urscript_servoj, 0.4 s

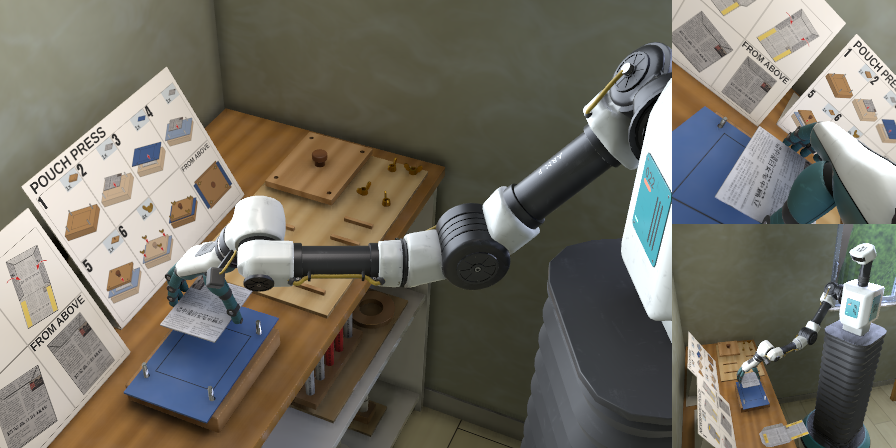R joints 37 1 57 -18 -61 32, 636 -289 900, 1 -1 -100, 88 -47 1, 96, tips 15 -13 122, 21 100 125, 4 101 126, -12 99 121, -28 96 107. Torso joints 442. Base. Camera 485 859 2001, -4 -77 -63, -100 7 -1
servoj([0.6383, 0.0189, 0.9975, -0.3192, -1.0569, 0.5505])
rq_move(0)
set_thumb([0.015, -0.013, 0.122])
set_index([0.021, 0.100, 0.125])
set_middle([0.004, 0.101, 0.126])
set_ring([-0.012, 0.099, 0.121])
set_little([-0.028, 0.096, 0.107])
set_torso([0.442])
set_base([0.000, 0.000, 0.0000])

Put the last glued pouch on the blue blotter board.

servoj([0.6624, -0.0454, 0.8921, -0.4179, -0.9838, 0.6410])
rq_move(33)
set_thumb([0.015, -0.010, 0.123])
set_index([0.021, 0.097, 0.126])
set_middle([0.004, 0.100, 0.126])
set_little([-0.028, 0.095, 0.107])
set_base([0.000, 0.000, -0.0001])
